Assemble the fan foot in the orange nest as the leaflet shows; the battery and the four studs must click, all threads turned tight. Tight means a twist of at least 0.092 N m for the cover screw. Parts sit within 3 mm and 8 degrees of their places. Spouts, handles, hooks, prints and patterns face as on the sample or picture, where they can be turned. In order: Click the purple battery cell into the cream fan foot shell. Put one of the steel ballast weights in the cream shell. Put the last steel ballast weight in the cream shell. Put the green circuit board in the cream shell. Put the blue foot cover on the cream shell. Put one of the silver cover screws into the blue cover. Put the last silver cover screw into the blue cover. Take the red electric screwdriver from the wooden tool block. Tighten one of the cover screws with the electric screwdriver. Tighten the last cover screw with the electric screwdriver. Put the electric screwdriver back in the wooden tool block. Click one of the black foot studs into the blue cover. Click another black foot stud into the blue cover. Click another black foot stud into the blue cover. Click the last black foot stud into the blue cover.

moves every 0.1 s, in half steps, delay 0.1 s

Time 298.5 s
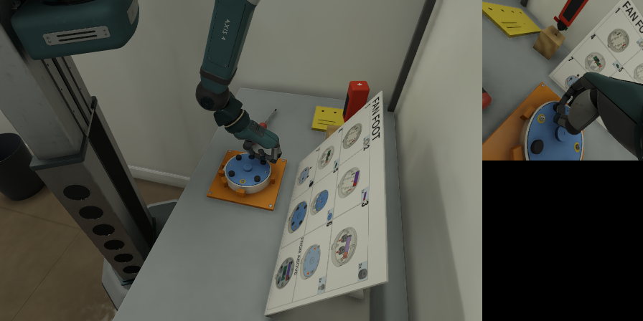C546 R506646391500600500596500472000t517537607i519552608m507543574e498508389

R500512500t501509495i502491495m500500497
R500516500t501512494i502490494m500500497
R498520499m500500497
R497526500m500500497
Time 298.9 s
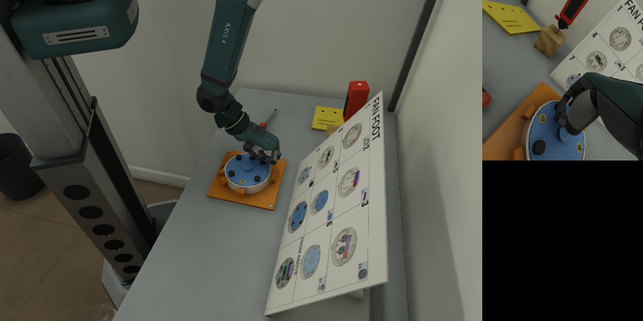C546 R507647391500600500596500472000t518539604i520549605m507543571e499509389

R497532500m500500497
R497530500t501510496m500500497
R497526500m500500497
R497514497m500500497
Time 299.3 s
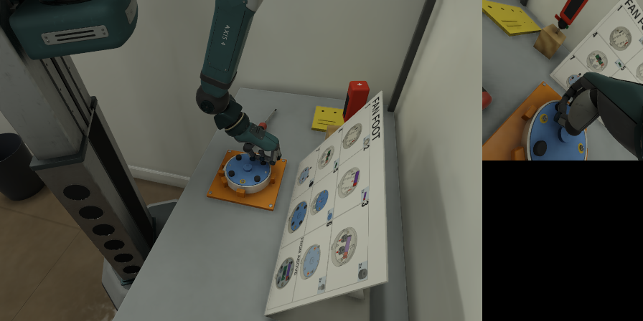C546 R507648391501600500596499472000t518539603i520550604m507543567e499510389

R497500497m500500497
R497498497m500501498
Rm500501498
Rt502511495i502491495m500501499
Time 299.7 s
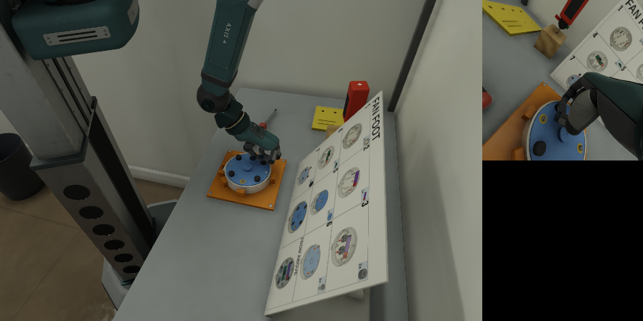C546 R507647391500600500596500472000t518539605i520549606m507544564e499509389

Rm500501499
R498500499
R498488499
R497472500
